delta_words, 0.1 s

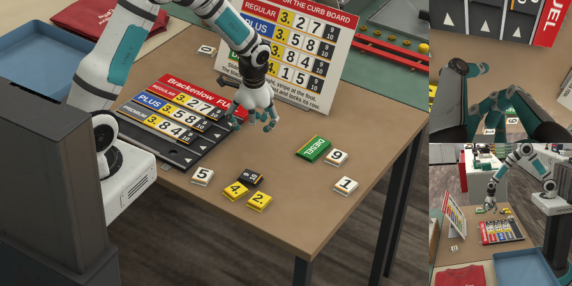R 110 1201 1559, 5 99 9, 99 -6 14, 61, tips 0 -47 145, -20 7 93, 20 28 147, -20 28 147, 13 4 121. Base. Camera 1280, 0 63 78, 100 0 0

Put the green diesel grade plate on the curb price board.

R right 63 down 3 near 18 tipnear 1 cw 19 tipleft 2 open 1t500500500i500500501m500500500r500499500l502500498 B500500500
